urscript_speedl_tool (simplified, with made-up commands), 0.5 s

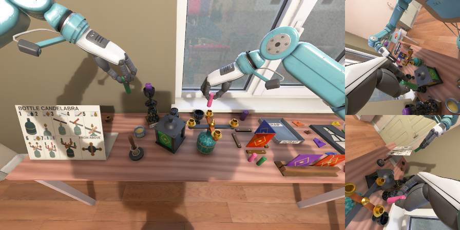R 153 246 382, 2 95 31, -99 -2 14, 9, tips 15 35 124, 21 58 126, 4 59 125. L -154 163 347, 6 94 34, -99 1 15, 9, tips 14 -32 124, 20 -55 126, 3 -57 125. Base. Head 0 42. Camera 547, 0 67 74, 100 0 0

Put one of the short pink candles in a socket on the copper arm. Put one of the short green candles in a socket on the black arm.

right: speedl(in_tool([-0.019, -0.029, 0.075, -0.02, 0.06, -0.01]), a=5)
right: rq_move(255)
right: set_thumb([0.000, 0.000, 0.000])
right: set_index([0.000, 0.000, 0.000])
right: set_middle([0.000, 0.000, 0.000])
left: speedl(in_tool([0.000, 0.000, 0.000, 0.00, 0.00, 0.00]), a=5)
left: rq_move(255)
left: set_thumb([0.000, 0.000, 0.000])
left: set_index([0.000, 0.000, 0.000])
left: set_middle([0.000, 0.000, 0.000])
set_base([0.000, 0.000, 0.000])
set_head([0.00, 0.00])
